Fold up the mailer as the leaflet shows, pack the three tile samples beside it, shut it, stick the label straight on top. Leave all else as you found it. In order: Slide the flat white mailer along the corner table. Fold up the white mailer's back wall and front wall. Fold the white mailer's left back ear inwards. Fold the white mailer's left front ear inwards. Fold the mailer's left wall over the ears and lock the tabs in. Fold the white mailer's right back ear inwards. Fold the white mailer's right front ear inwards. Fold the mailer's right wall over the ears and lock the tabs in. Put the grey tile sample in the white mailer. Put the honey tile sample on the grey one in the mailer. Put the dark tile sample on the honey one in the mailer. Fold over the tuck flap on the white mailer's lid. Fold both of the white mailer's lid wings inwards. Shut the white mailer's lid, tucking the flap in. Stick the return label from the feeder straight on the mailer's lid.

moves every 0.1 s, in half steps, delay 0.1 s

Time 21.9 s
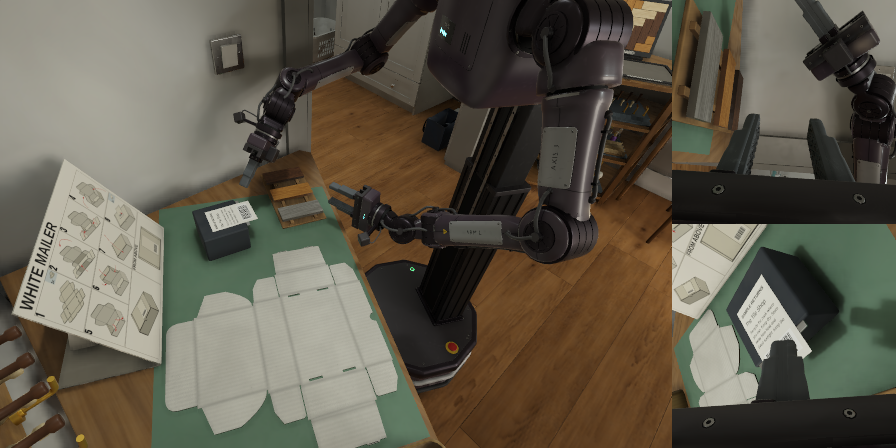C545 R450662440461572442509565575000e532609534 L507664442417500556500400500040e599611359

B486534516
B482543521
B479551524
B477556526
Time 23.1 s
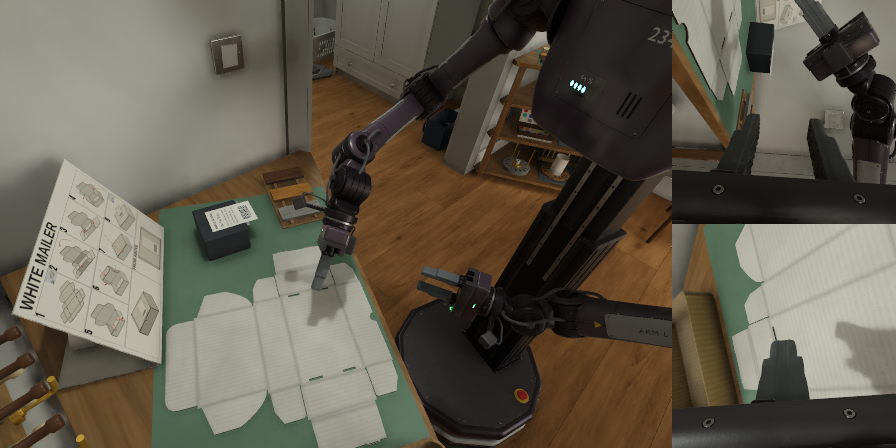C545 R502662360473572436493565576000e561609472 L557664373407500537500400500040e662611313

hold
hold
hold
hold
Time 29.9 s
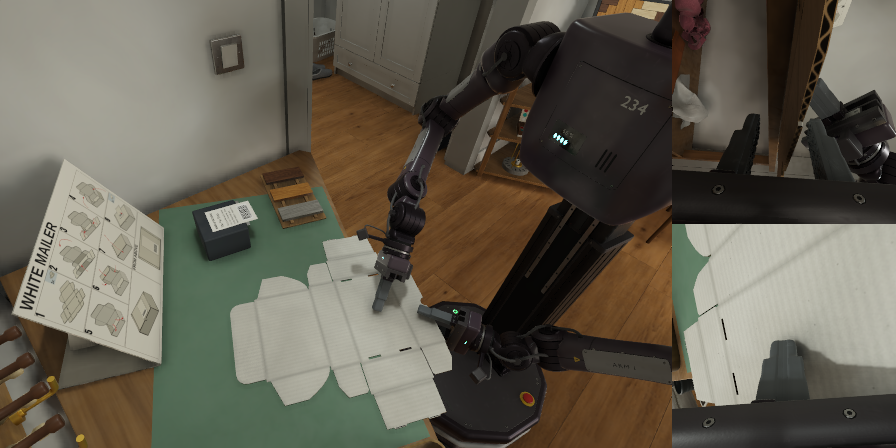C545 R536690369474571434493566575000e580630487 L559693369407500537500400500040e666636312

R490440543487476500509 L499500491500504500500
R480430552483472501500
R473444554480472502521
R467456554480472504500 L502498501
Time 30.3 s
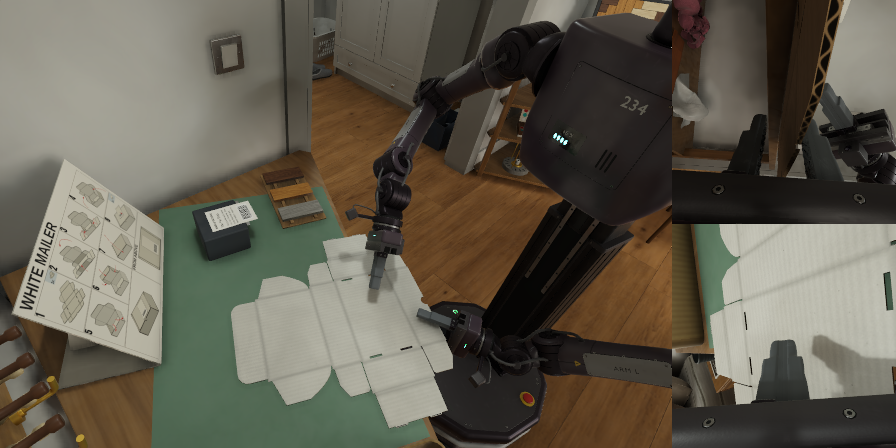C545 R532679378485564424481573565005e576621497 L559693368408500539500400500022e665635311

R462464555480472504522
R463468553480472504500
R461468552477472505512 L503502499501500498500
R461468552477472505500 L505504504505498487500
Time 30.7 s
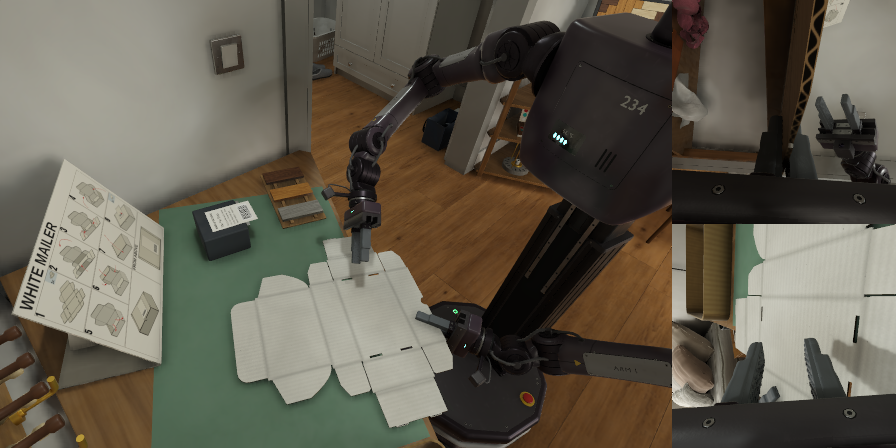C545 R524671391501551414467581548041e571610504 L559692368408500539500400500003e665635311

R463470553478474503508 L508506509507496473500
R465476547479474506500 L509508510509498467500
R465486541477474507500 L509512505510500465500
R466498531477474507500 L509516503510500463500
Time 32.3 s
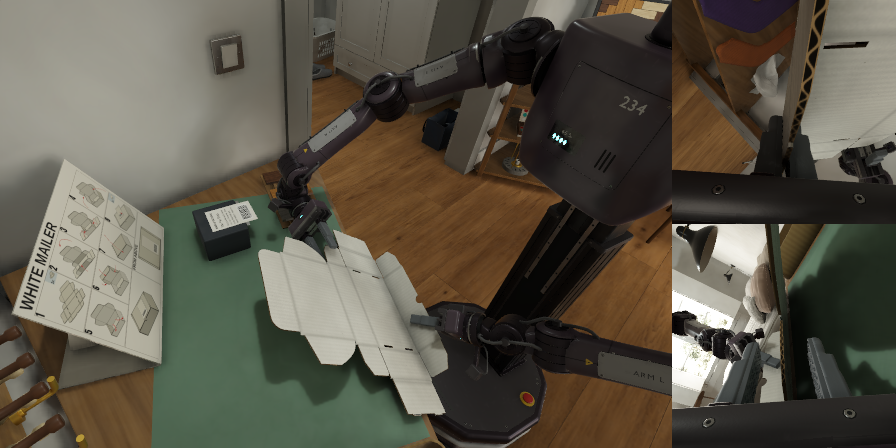C545 R507676395546512412445582483034e538606463 L558698369428553544434427480003e664627299

R538508437502500501482
R526506454500500506500 L501498498501498490500
R507504479497498516500 L499490497505498479500
R498504493494498523500 L494482500507500473500
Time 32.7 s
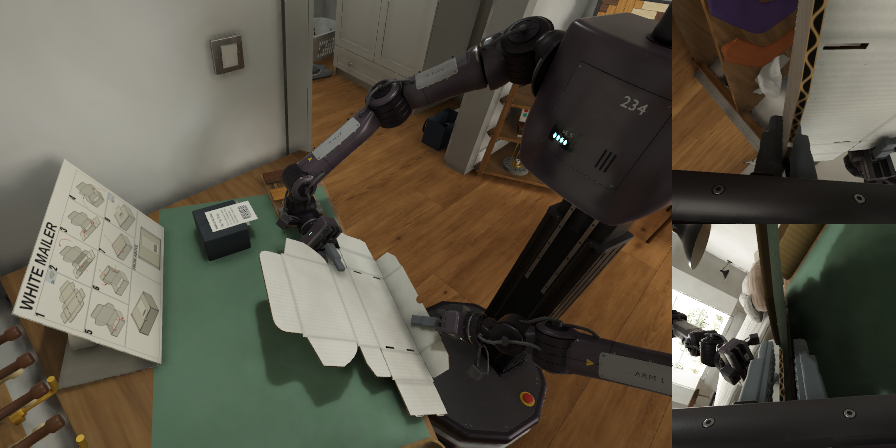C545 R513677384546513412444581483016e539610462 L559698369429555544432430479003e664627299

R498504495494498525500 L491478501508502471500
R499506496494498525500 L491478501508500471500
R499506496494498525484 L491478501508500471500
R503508497494498525500 L491478501509500473500
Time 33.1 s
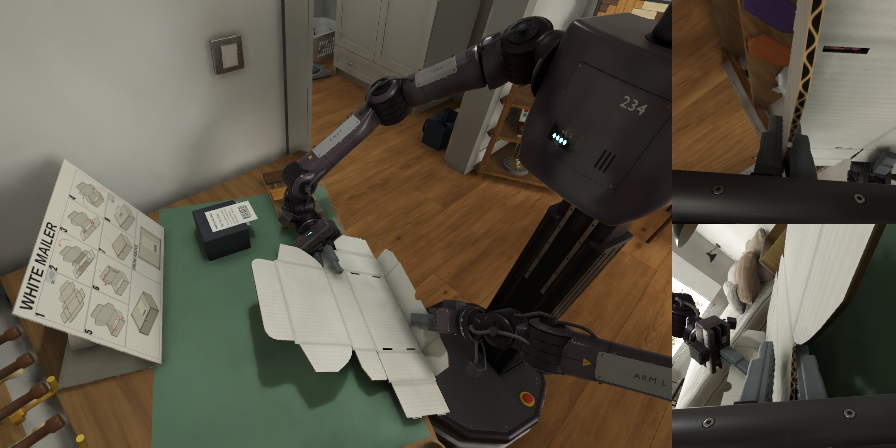C545 R511679384545519412429567478016e539609463 L558694368444567548417450474003e659624296

R503508497494498525500 L490478503509502473500
R506510496494500525500 L489478502511500474500
R506512496495500526500 L487478502512500472500e443496500
R504514495495500528500 L487482502510500472500e438496502
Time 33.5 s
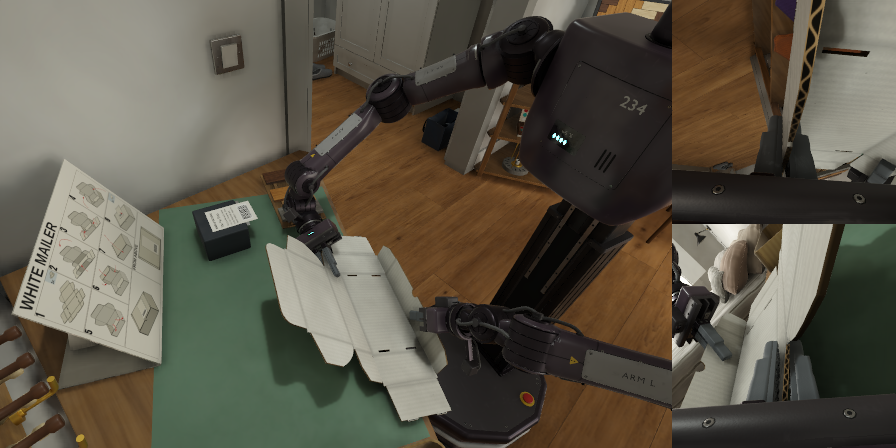C545 R511680384542522412419552474004e540609466 L557690368459574554409471471003e651624295

R499518496493500527500 L487488500508502471500
R499518497493500527500 L485488499507502473500
R501518498495500528500 L485490499507502473500
R503516497497500522500 L489494501505502479500
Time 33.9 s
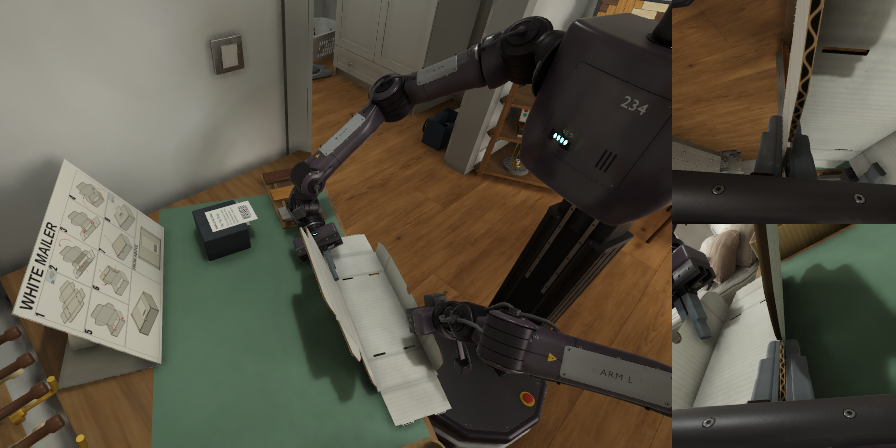C545 R511683383538525411411535472003e542610469 L554687367475577559405493470003e639622295

hold
hold
L499502504498502499527
hold
hold
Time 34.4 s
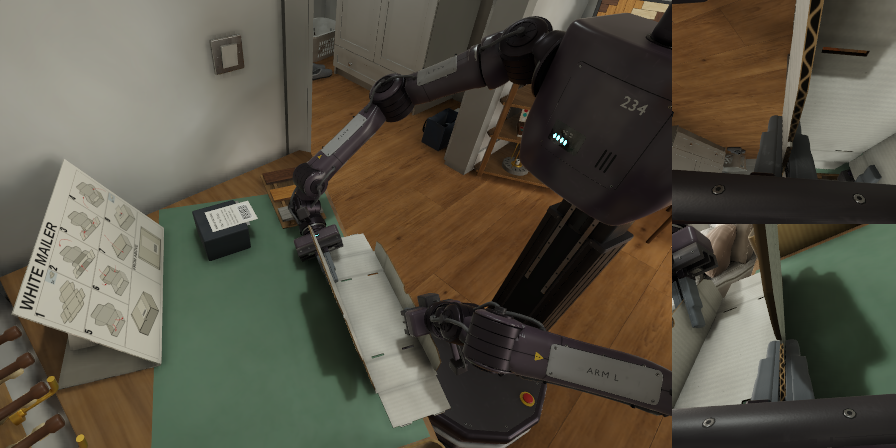C545 R511684383536525410409529471003e542610471 L553686367481578560405500470003e634622296

hold
hold
hold
hold
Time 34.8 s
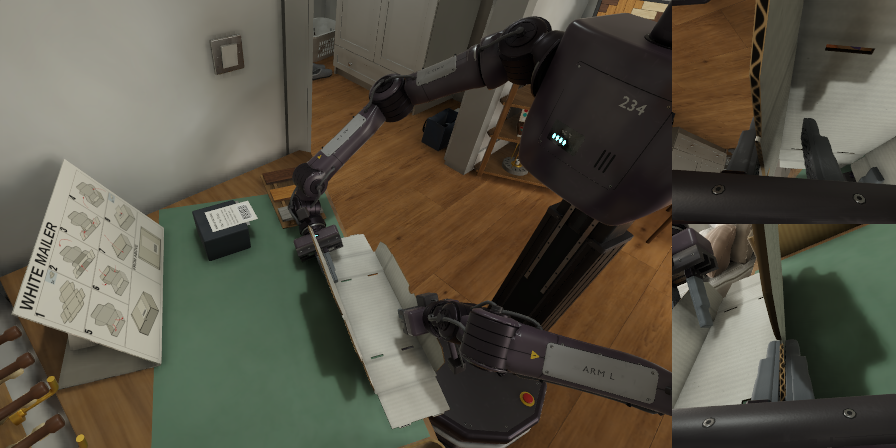C545 R510684383536525410409529471003e542611471 L553687367481578560405500470030e633622297

L494490517
L481480542
L474474557
L471470562
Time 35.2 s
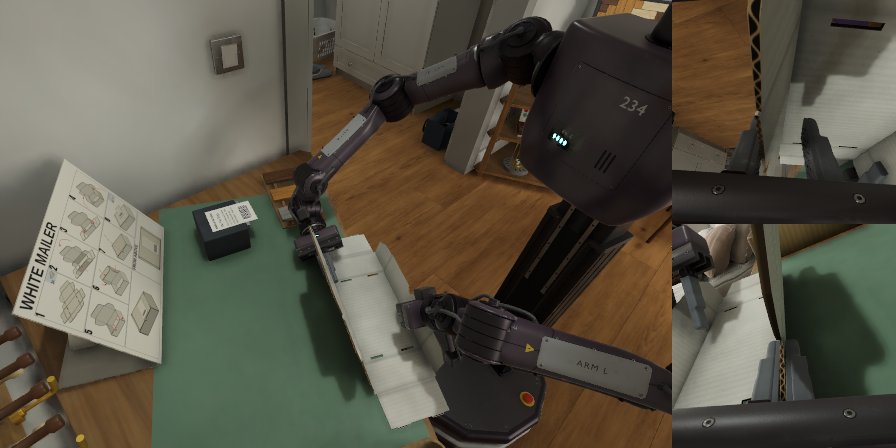C545 R510684383536525410408528471003e543611471 L551685372482578560404500470030e631623298

L466474550
L458482530
L453494507
L450506491
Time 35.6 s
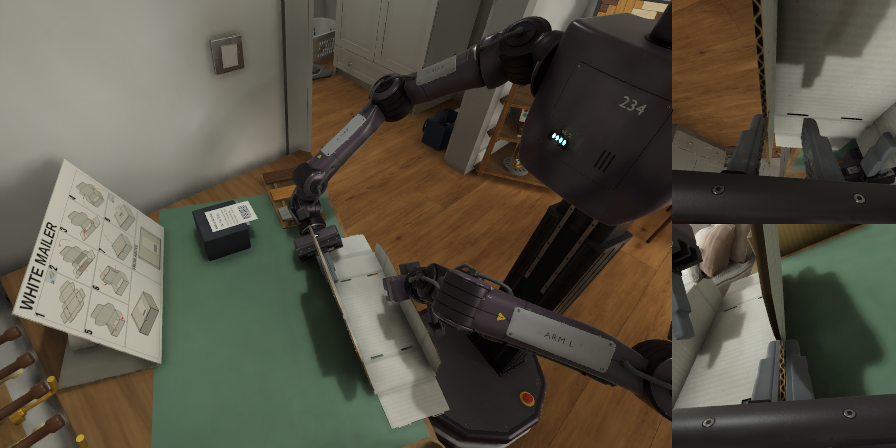C545 R510684383536526410408528471003e542610471 L544680382482578560404500471031e621623304

L454516486
L464524488
L477522492
R508506501502500501500 L487514494
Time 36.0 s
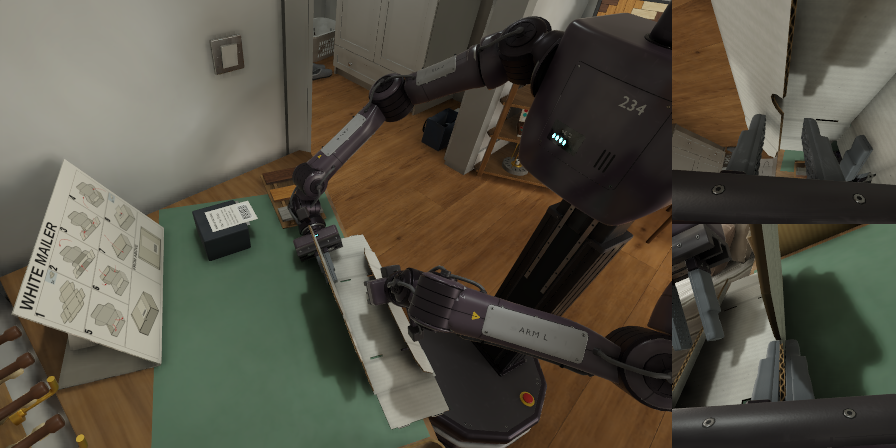C545 R510684383536526410408528471003e542610471 L535683381483578560404501471031e614621308

hold
hold
L503492491
L520458486499496504496
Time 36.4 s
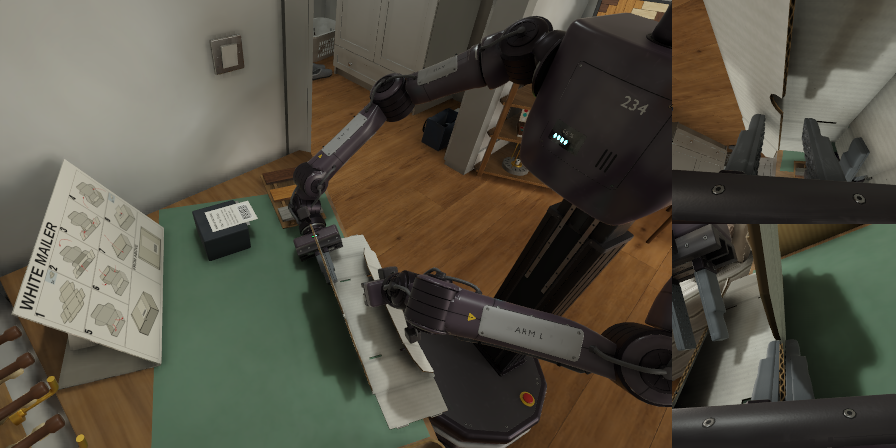C545 R510684383535526410408527472003e543610471 L534683381484578561404502472032e613621309

L529442472497504509500
L531448451492512516494
L525466445490518522500
L518482453490522524496
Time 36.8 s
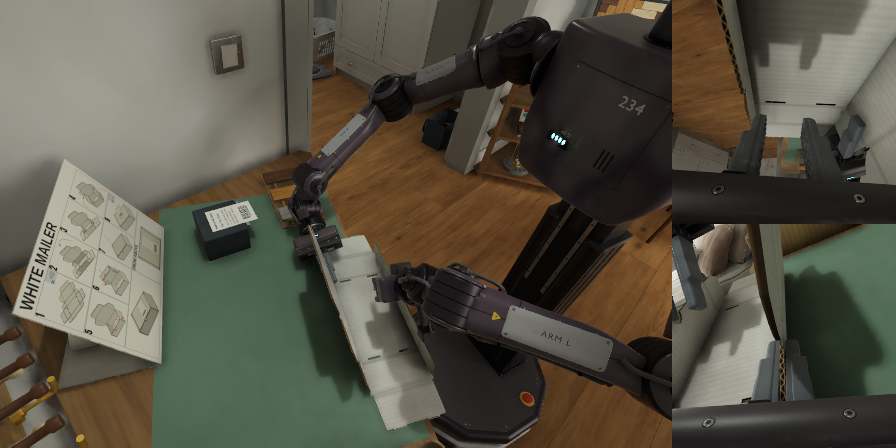C545 R510684383535526410408528472003e543611471 L539673375481578559403495475024e619619301

L514492460488522523500
L511494461487522525497
L509494461487524525500
L511494461488524523497
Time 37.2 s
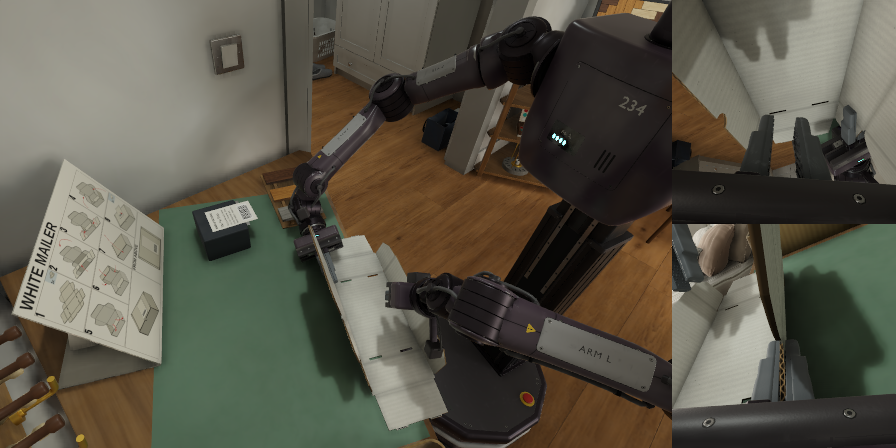C545 R510684383536526410408528472003e543610471 L542671365475579555403475492017e625616294

R506504502 L509494461489522526500
L509494461489522526496
L511494461488522523500
L511494461488522523500
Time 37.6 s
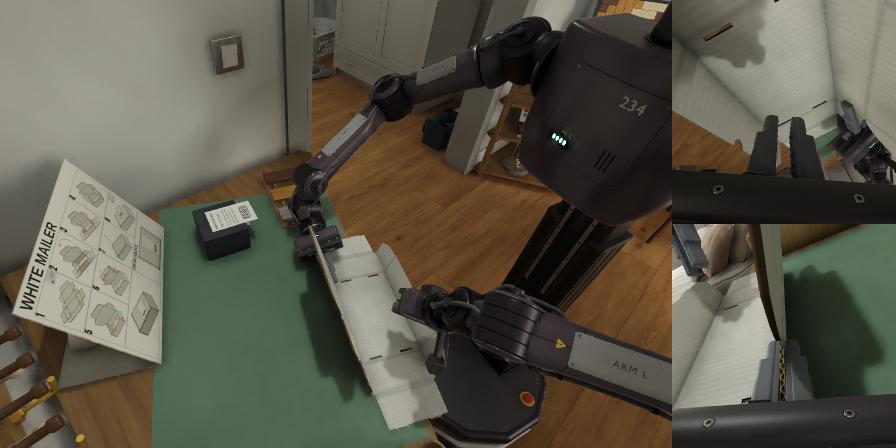C545 R510684383536526410408528472003e543610471 L543669357470579553410458512010e632613289

L511494461487522525500
L509494461487522525497
L509494461487524525500
L507494462488524523495
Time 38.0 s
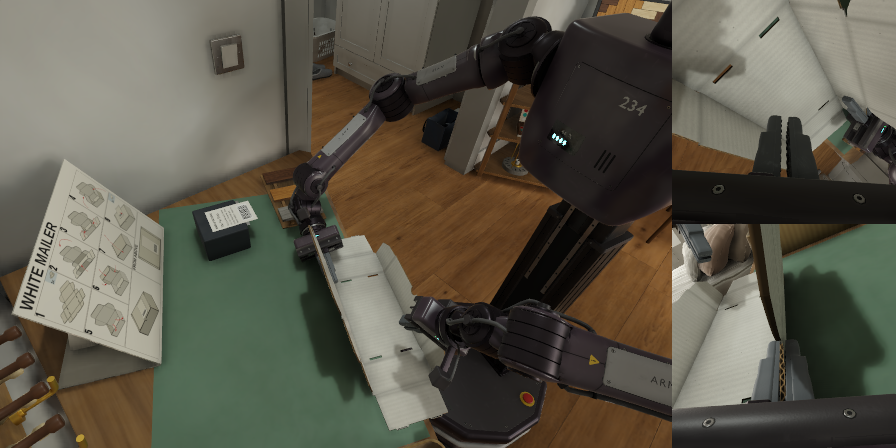C545 R510684383536526410408528472003e543610471 L545668349465578551421446529004e639609285

L504496463488522523500
L498498461487522525500
L496502463485522525500
L489504463484522522500
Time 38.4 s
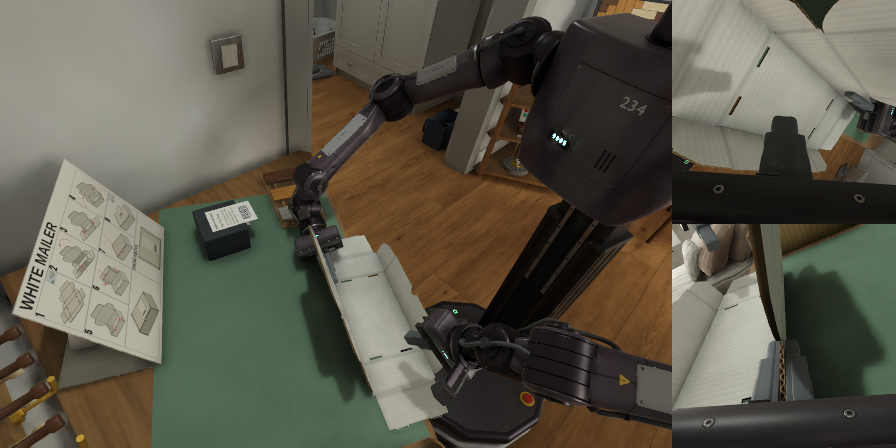C545 R510684383536526410408528472003e543610471 L546668340459576550442436550000e645606282

L483508463484522522500
L477510461482522523500
L473512461482520523500
L471512462482520521500
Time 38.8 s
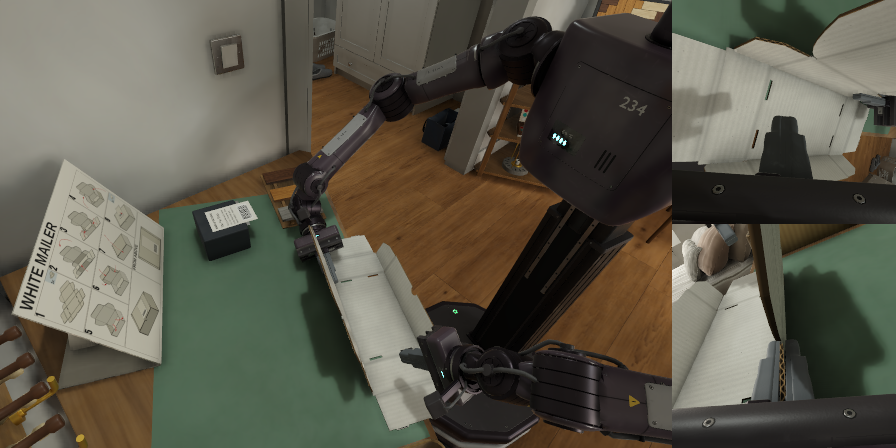C545 R511684383536526410408528472003e543610471 L542669331454575548463435566000e646604281

L470512464482520521500
L470512464480520523500
L470512464480520523500
L471512462482520523500
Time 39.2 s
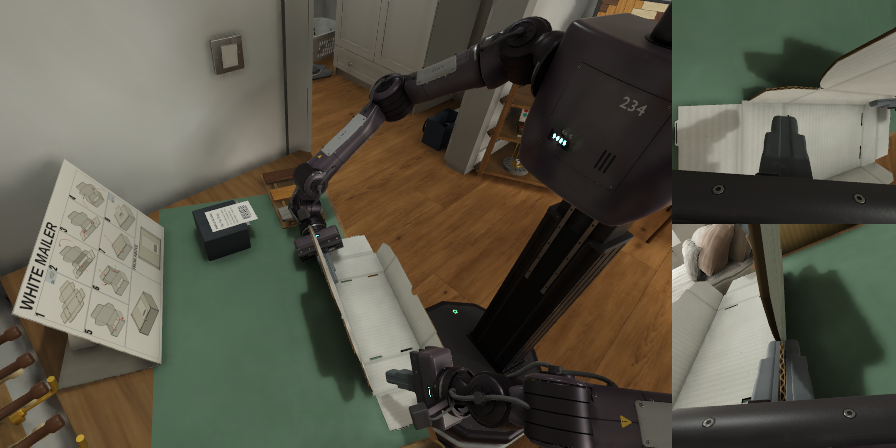C545 R511684383536526410408528472003e543610471 L535672323449573545485441579000e643604281

L472514463482520521500
L472514463480522521500
L477508473486516516500
L491502489493506508500
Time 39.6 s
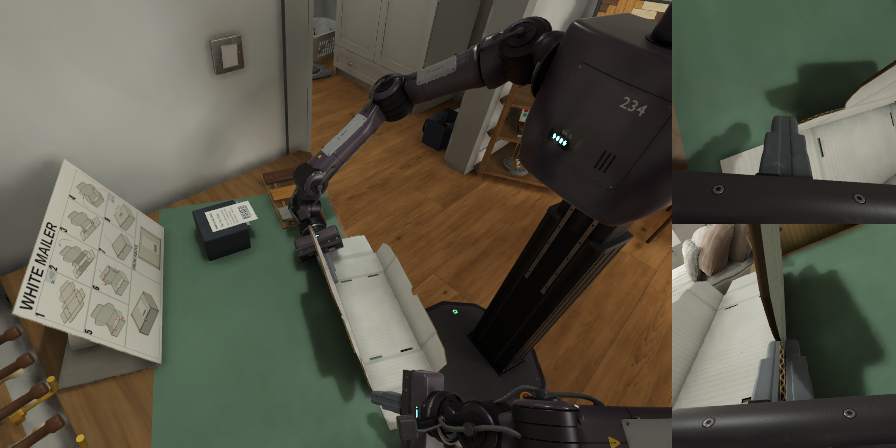C545 R511684383536526410408528472003e543610471 L528676315444571543508452588000e639603282

hold
hold
hold
hold
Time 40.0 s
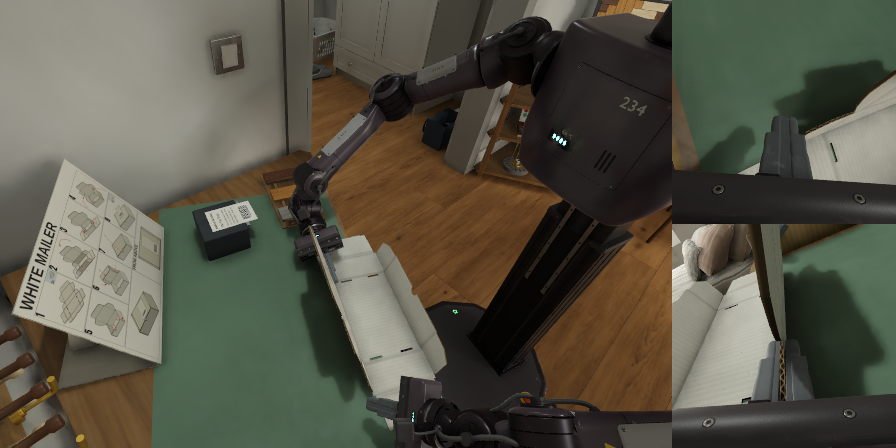C545 R511684383536526410408528472003e543610471 L527676313443570543512455589000e638603282

hold
L504498501
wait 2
L498504506
L484526528
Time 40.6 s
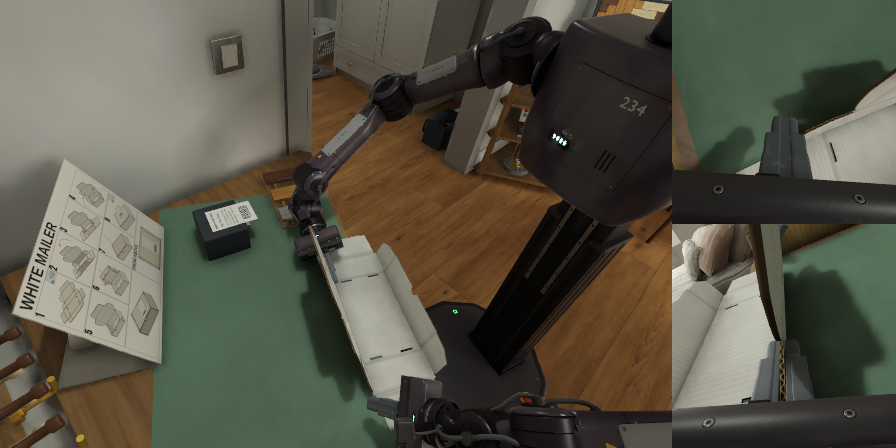C545 R511684383536526410408528472003e543610471 L527676313443570543512455589000e639603282

L472548550
L490546554
L517528548500500500500
L545504541
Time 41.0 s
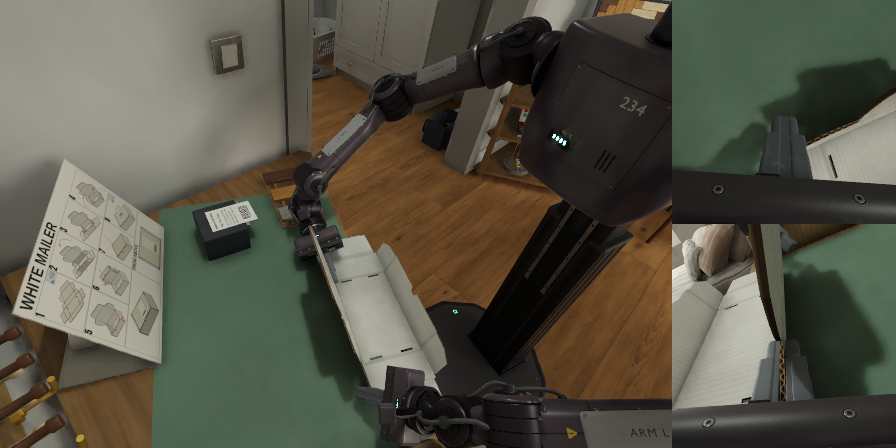C545 R511684383536526410408528472003e543610471 L523684322443570543512455589000e634608286

L560488548
L553482556
L536484567
L509492573
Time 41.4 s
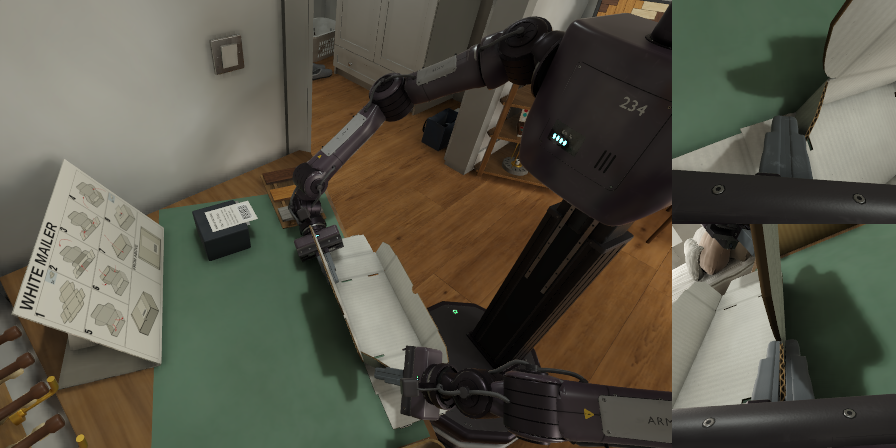C545 R511684383537526411409528471003e542610471 L533683332443570543512455589000e642609284

L484498571
L468504557
L461506540
L476504521
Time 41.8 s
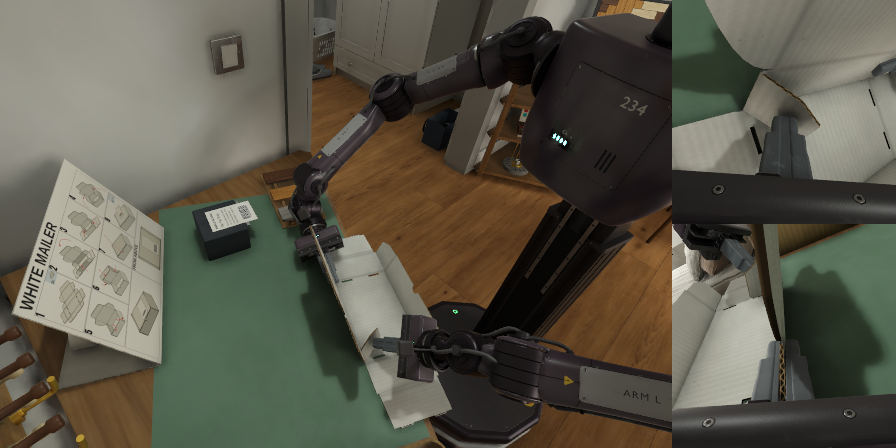C545 R511684383537526411409528471003e542610471 L531682346443570543512455589000e638613287

L497500501
L531494466
L561490438
L578490427
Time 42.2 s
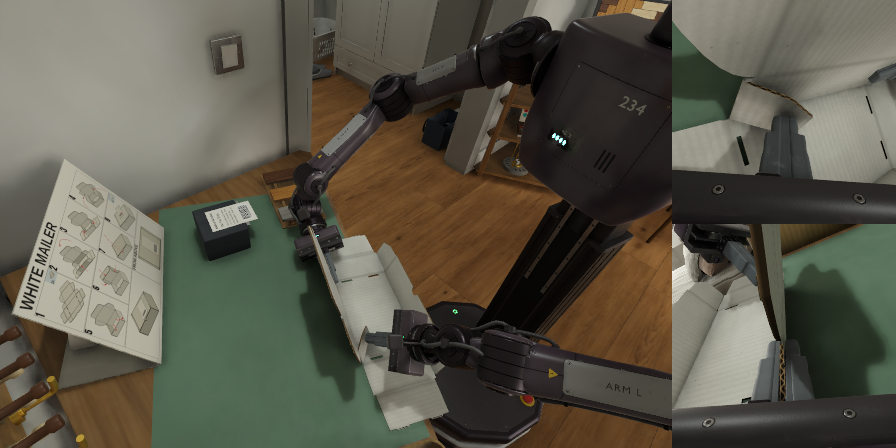C545 R511684383536526410409529472003e543610471 L530683346443570543512455589000e637613288

L582492433
L586496445
L593500456
L598504472
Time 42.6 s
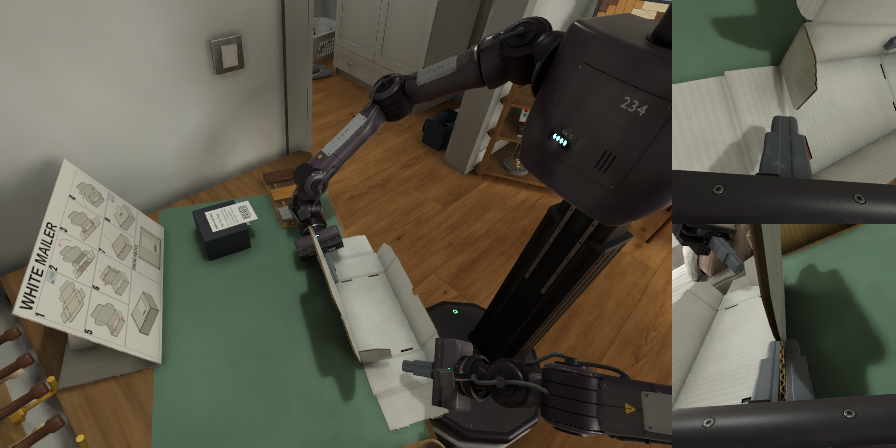C545 R511684383536526410408528472003e543610471 L548681332443570543512455589000e655604281

L598510491
L576522532
L539526564e502510505
L489510551
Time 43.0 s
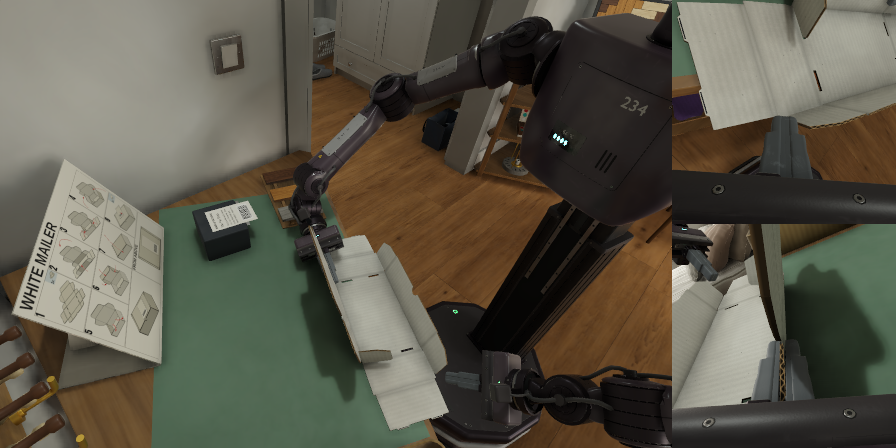C545 R511684383536526410408528472003e543610471 L567683329443570543511455589000e669597279

L447490520
L428480513
L427476528
L443482550
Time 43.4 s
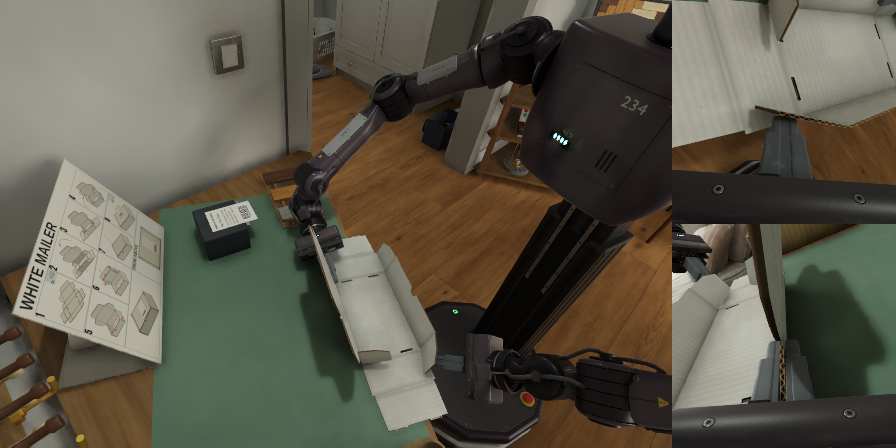C545 R511684383536526410408528472003e543610471 L562684337443570543512455589000e662602280

L460490567
L485500569
L505504561
L511506537
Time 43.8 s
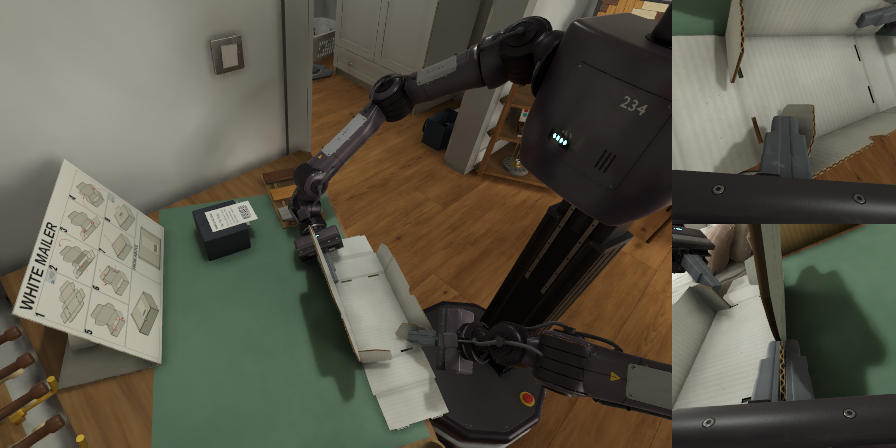C545 R511684383536526410408528471003e543610471 L550681350443570543512455589000e652609283

L506502506
L500494456
L501488416501498503500
L528486406506488508500
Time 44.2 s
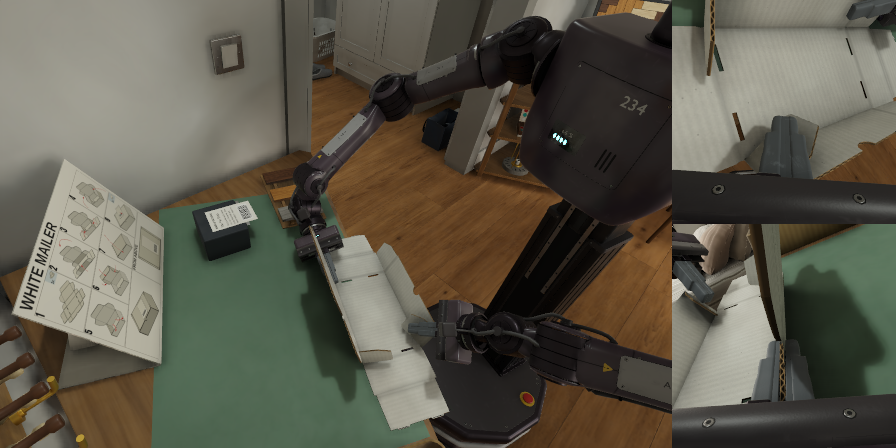C545 R511684383536526411408528471003e542610471 L551682351443570543512455589000e653610283

L551486418508478513510
L555492443511472518509
R503504503 L546498463514470522519
L537506479514472522500
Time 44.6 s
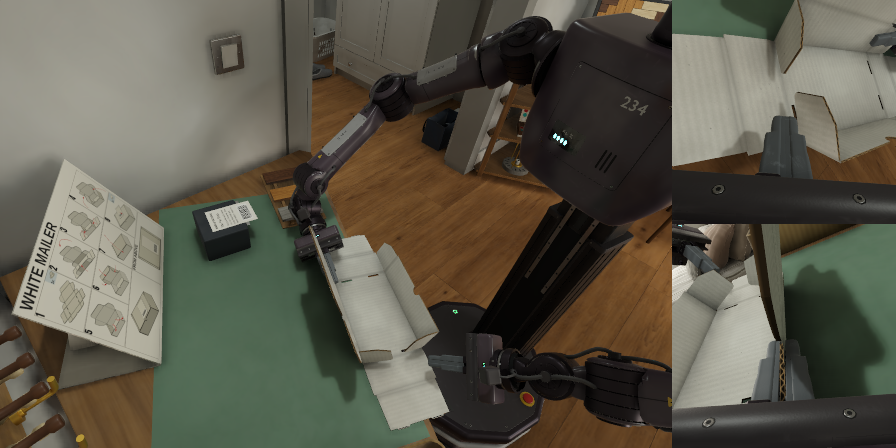C545 R511684383536527411408528471003e542610471 L558679335433564539505452588000e668600280

L530510485514472522529
L527512488516472522500
L527514488516472522523
L527516490516472522500
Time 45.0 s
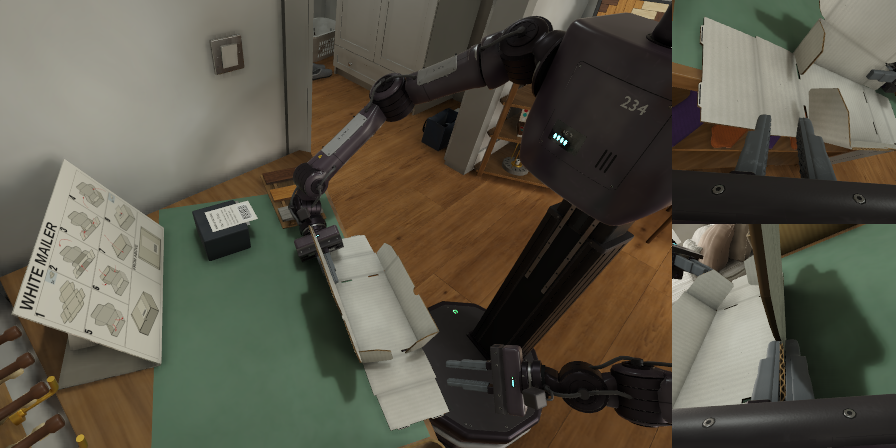C545 R511684383536526410408528471003e542610471 L567681330415546527494441581029e677601283

L523518489516472522506
L517528487516472522500
L513540486515474524500
L503554484517476525500
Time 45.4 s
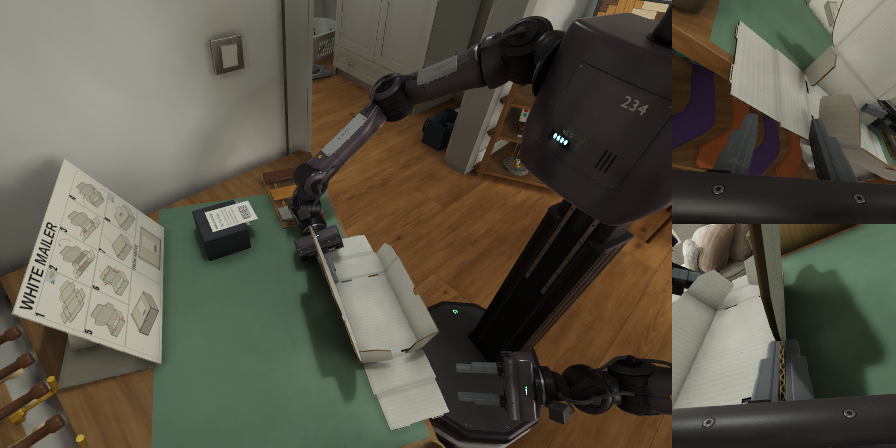C545 R511684383536526411408528471003e542610471 L572686327405529513489430571044e679610289

L493564483517476525500e475590574
L479562480516480522500
L461552478513484519500
L439532475
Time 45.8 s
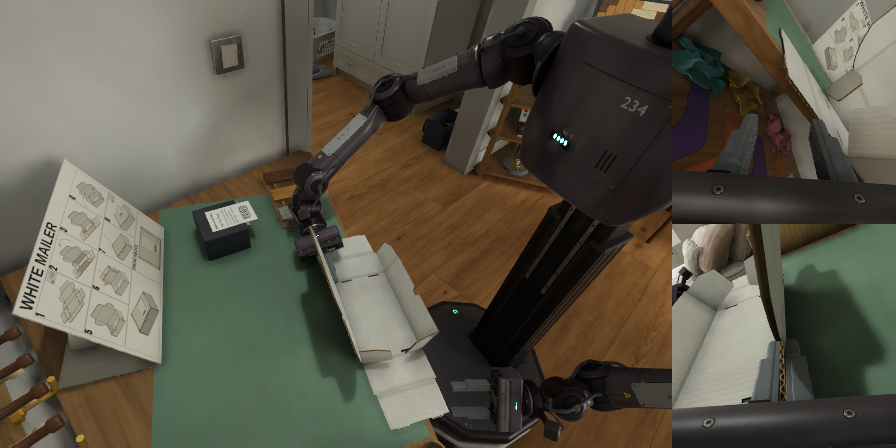C545 R511684383536527411408528472003e542610471 L570699323400510499492420560044e675629305

L428510476501496503500
L453500482
L485500493
hold
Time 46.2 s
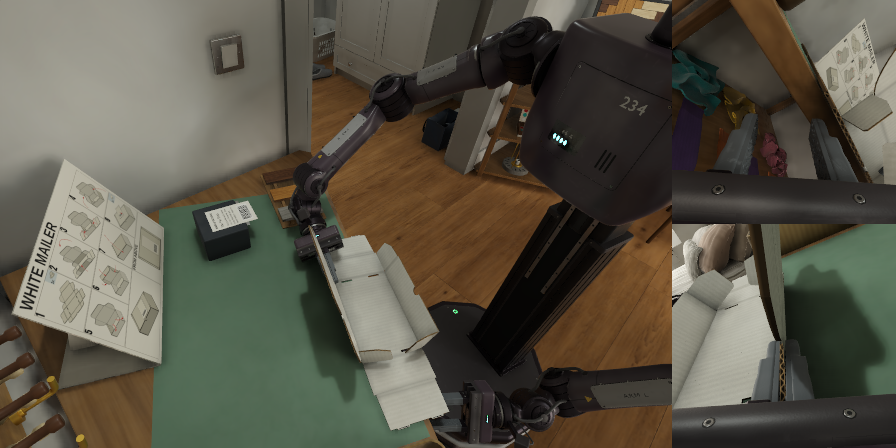C545 R511684383536526410408528471003e542610471 L558703319400504495494418557044e666635312

hold
L504478501500496500500
L504458501500494500500
L501456503500492500500
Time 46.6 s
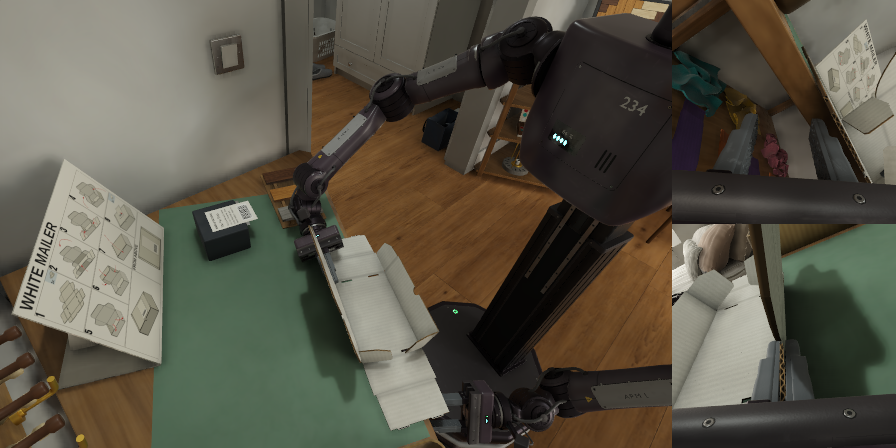C545 R511684383536526410408528471003e542610471 L557702318400505495493418557044e667635310

L499460502500492500500
L498462506499492502500
L499462510499492502500
L497464514500492500500
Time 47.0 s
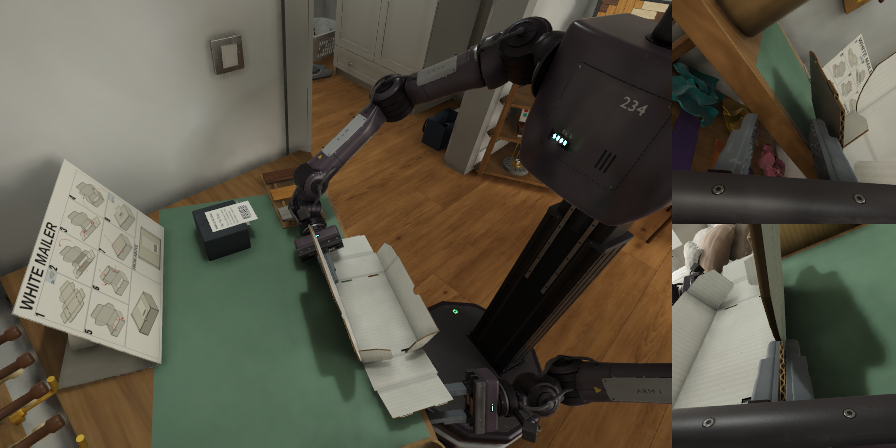C545 R511684383536525410408528471003e543611471 L557692319401505488489418556044e670632307

L497466514500492500500
L497470516499492502500
L494474517499492502500
R506504502501500509500 L495476520499492502500
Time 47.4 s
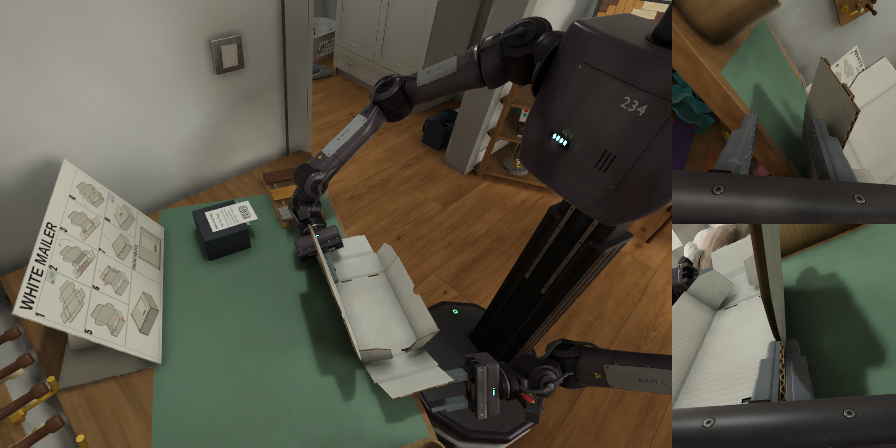C545 R511684383536525410408528471003e543611471 L556685322402505482486418556044e672631307

R505504504498500512500 L495476520500492500500
R507504504497500514500 L495478521500492500500
R507504504499500516500 L493480521499492502500
R508504503499500515500 L488484523501492503500
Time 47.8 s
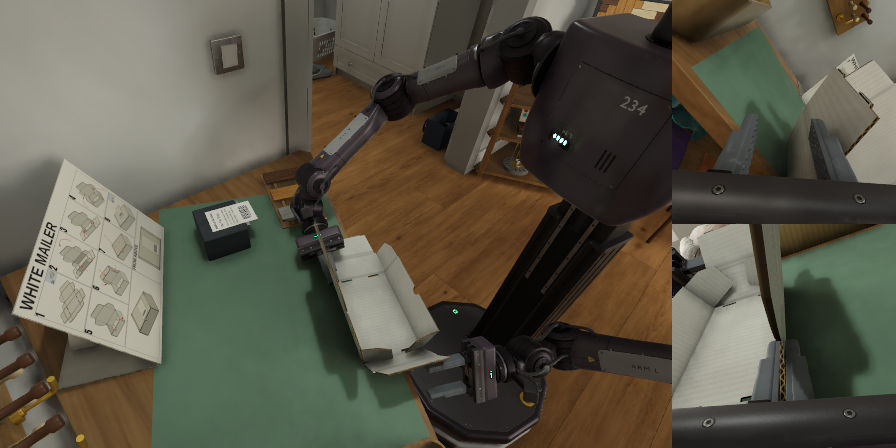C545 R511684383534526410407522471003e544611473 L555680326403504476483418555044e672633310

R507504504497500514500 L483486524500492500500
R507504504497500516500 L480482527
R507504504497500514500 L475478530
R506504502499500510500 L464480526
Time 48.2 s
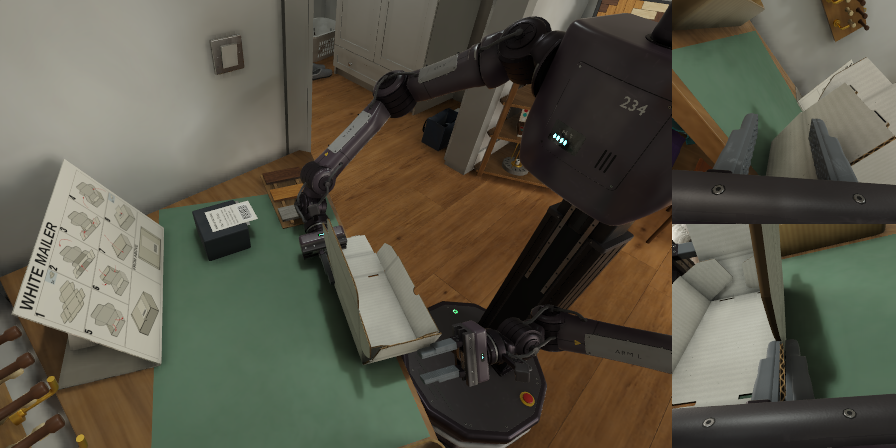C545 R512684383531527409405512471003e545611477 L552677331404504471480418554044e669636314

L453484520
L455492514e460510512
Re501506492 L461496514500500500497
L472502520495500496500
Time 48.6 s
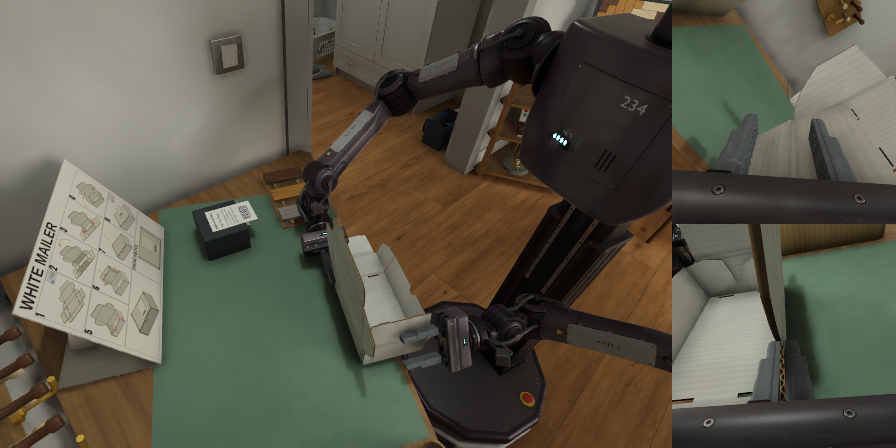C545 R512684383530527408405507471003e546610478 L542674336404504471481418554044e663639317

L482506528487500489496
R506504500 L491510527479502482500
L495512521475502481500
L495514515474502478500
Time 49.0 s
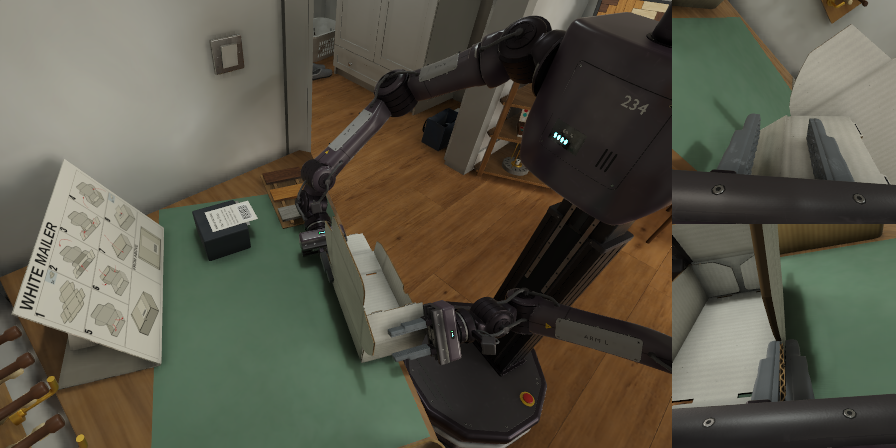C545 R511684384530528409405506471003e546611477 L538674340404508472476425562040e659639318

L495516513475502475497
L495518513476502473500
L496520511476504471500
L497520509478504471500
